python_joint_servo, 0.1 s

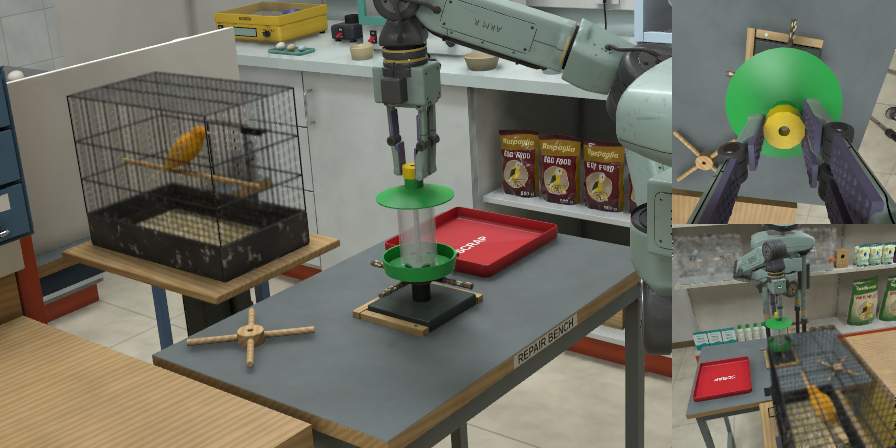R joints 57 117 -73 79 -65 110 108, 729 -110 236, 0 0 -100, -98 -20 0, 30. Torso joints 615. Base. Camera -331 1054 701, 69 -65 -33, -71 -70 -9
arm.servo_j([1.003, 2.036, -1.272, 1.380, -1.142, 1.922, 1.890])
arm.gripper.move(0.030)
torso.move(0.615)
base.move(0.000, 0.000, 0.000)

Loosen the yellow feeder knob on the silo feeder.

arm.servo_j([0.983, 1.980, -1.210, 1.379, -1.205, 1.976, 1.398])
arm.gripper.move(0.020)
